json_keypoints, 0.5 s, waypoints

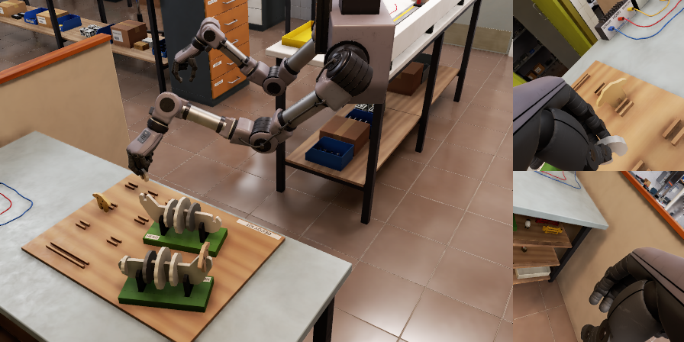R 611 -327 170, 5 1 -100, 98 17 5, 24, tips 15 27 124, 22 66 125, 5 66 125, -11 40 66, -27 37 59. L 655 240 119, 4 4 -100, -73 -69 -5, 3, tips 14 -37 124, 21 -54 126, 5 -55 125, -12 -41 58, -27 -38 53. Base. Camera 205 1503 983, 6 -82 -56, -100 -5 -3
{"right": {"points": [605.8, -327.9, 289.4, 589.8, -330.3, 168.5, 633.0, -322.8, 170.6], "thumb": [15.2, 27.2, 124.0], "index": [22.2, 66.3, 124.8], "middle": [5.0, 66.0, 125.1], "ring": [-11.3, 40.0, 66.3], "little": [-27.0, 37.5, 59.1]}, "left": {"points": [650.7, 235.3, 239.2, 647.1, 231.9, 118.8, 663.4, 247.3, 120.0], "thumb": [14.3, -37.1, 123.9], "index": [21.1, -54.5, 125.9], "middle": [5.0, -54.7, 124.7], "ring": [-11.6, -41.1, 57.8], "little": [-27.3, -38.1, 52.9]}, "base": [0.0, 0.0, 0.000]}

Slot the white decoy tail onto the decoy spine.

{"right": {"points": [605.9, -327.7, 289.4, 590.0, -330.2, 168.5, 633.2, -322.7, 170.6], "thumb": [15.4, 27.3, 124.0], "index": [22.4, 67.0, 124.6], "middle": [5.0, 65.9, 125.1], "ring": [-11.5, 39.7, 65.5], "little": [-27.4, 37.9, 58.9]}, "left": {"points": [632.0, 216.3, 291.3, 628.5, 215.5, 170.9, 647.0, 223.0, 172.0], "thumb": [21.2, -73.0, 104.9], "index": [19.1, -33.1, 115.6], "middle": [5.0, -38.9, 115.6], "ring": [-11.6, -42.0, 56.1], "little": [-27.4, -39.7, 50.7]}, "base": [0.1, 0.0, 0.000]}
